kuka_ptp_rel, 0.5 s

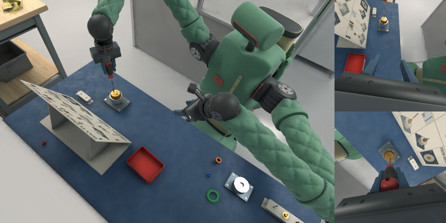R joints -15 137 25 113 133 -76 139, 633 -339 233, 0 0 -100, 97 -24 0, 32. L joints 105 49 -71 125 -58 67 -9, 548 30 270, 0 -67 -75, -100 0 0, 58. Torso joints 454. Base. Camera 936 283 900, -43 -36 -82, -73 68 8

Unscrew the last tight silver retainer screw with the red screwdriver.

R: PTP_REL {A1 -2.17, A2 -2.52, A3 3.19, A4 0.32, A5 -2.53, A6 -1.62, A7 0.79}
R: GRIP(0.0)
L: PTP_REL {A1 -0.07, A2 0.03, A3 -0.05, A4 0.07, A5 -0.09, A6 -0.07, A7 -0.01}
SET_torso({t1 1.2})
